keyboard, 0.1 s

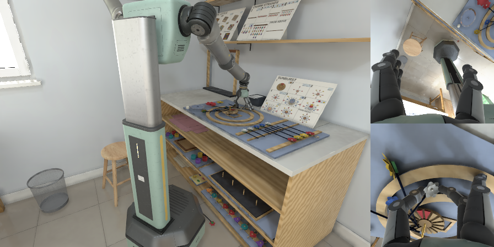R 434 474 1472, -3 100 1, 80 3 -61, 25, tips 0 -23 145, 23 90 140, 0 20 146, -23 90 139. L -219 -7 1557, 0 100 0, 84 0 -54, 126, tips 0 76 145, 23 -74 147, 0 -74 147, -23 -74 147. Base. Camera 1308, -1 38 92, 100 2 0

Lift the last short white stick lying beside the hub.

R> x16
